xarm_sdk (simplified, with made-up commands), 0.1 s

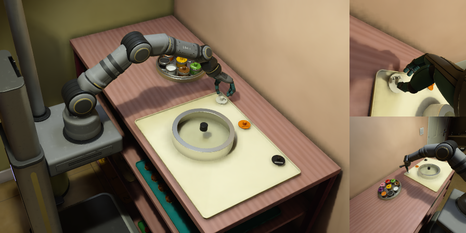R 658 -55 50, 0 -1 -100, 80 -59 0, 28, tips 13 19 104, 18 60 106, 3 59 105. Base. Camera -244 -1098 1141, 40 62 -67, 86 -50 5
arm.set_servo_cartesian([657.7, -54.6, 49.7, 179.9, 0.3, 53.5])
arm.set_gripper_position(295)
arm.move_thumb(13.1, 18.9, 104.3)
arm.move_index(17.7, 59.5, 105.7)
arm.move_middle(3.4, 59.4, 105.0)
base.move(0.0, 0.0, 0.0)

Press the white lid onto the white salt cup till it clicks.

arm.set_servo_cartesian([657.0, -55.4, 44.8, 179.9, 0.3, 53.5])
arm.set_gripper_position(298)
arm.move_thumb(13.1, 19.0, 104.3)
arm.move_index(17.7, 59.6, 105.6)
arm.move_middle(3.4, 59.2, 105.7)
base.move(0.0, -0.1, 0.0)
